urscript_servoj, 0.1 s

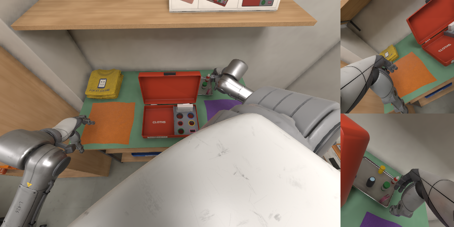R joints -30 48 11 125 18 -70 57, 358 -603 119, 1 -1 -100, 75 -67 2, 47, tips 13 19 134, 25 82 135, 7 83 135, -11 44 71. L joints 22 33 -41 138 26 -91 31, 478 98 191, 0 0 -100, -81 59 0, 104, tips 9 10 133, 25 -112 135, 6 -113 135, -11 -113 131. Torso joints 889. Base. Head -40 60. Camera 104 -45 711, 39 -32 -86, -64 -77 0
servoj([-0.5193, 0.8342, 0.1953, 2.1761, 0.3167, -1.2174, 0.9914]) # right
rq_move(140) # right
set_thumb([0.013, 0.019, 0.134]) # right
set_index([0.025, 0.082, 0.135]) # right
set_middle([0.007, 0.083, 0.135]) # right
set_ring([-0.011, 0.044, 0.071]) # right
servoj([0.3775, 0.5776, -0.7162, 2.4151, 0.4600, -1.5803, 0.5440]) # left
rq_move(0) # left
set_thumb([0.009, 0.010, 0.133]) # left
set_index([0.025, -0.112, 0.135]) # left
set_middle([0.006, -0.113, 0.135]) # left
set_ring([-0.011, -0.113, 0.131]) # left
set_torso([0.889])
set_base([0.000, 0.000, 0.0000])
set_head([-0.6947, 1.0398])

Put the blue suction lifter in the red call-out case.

servoj([-0.4580, 0.9698, 0.2191, 2.0594, 0.5431, -1.1009, 0.8376]) # right
set_thumb([0.014, 0.019, 0.134]) # right
set_ring([-0.011, 0.044, 0.070]) # right
servoj([0.3771, 0.5785, -0.7155, 2.4152, 0.4611, -1.5801, 0.5436]) # left
set_base([0.000, 0.000, 0.0001])
